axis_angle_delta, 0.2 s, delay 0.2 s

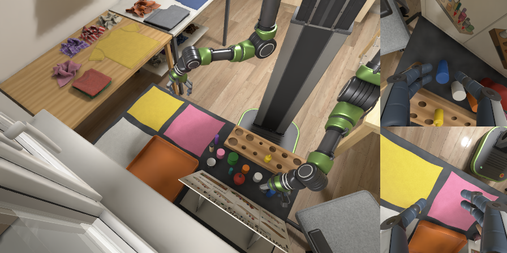R 339 -510 163, 0 0 -100, -42 91 0, 65, tips 0 -42 145, 12 41 147, -12 41 147. L 599 78 68, -1 1 -100, 37 -93 -1, 43, tips 0 30 145, 12 -30 147, -12 -30 147. Base. Camera 933 -79 1000, -43 -29 -85, -46 88 -7

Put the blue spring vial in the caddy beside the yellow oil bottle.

right position: 0.0 0.0 0.0; gripper: 6.5; thumb: 0.0 0.0 0.0; index: 0.0 0.0 0.0; middle: 0.0 0.0 0.0
left position: 0.0 0.0 -0.3; rotation: -0.12 -0.99 -0.03 0.1; gripper: 4.1; thumb: 0.0 -0.2 0.0; index: 0.0 0.3 0.0; middle: 0.0 0.2 0.0
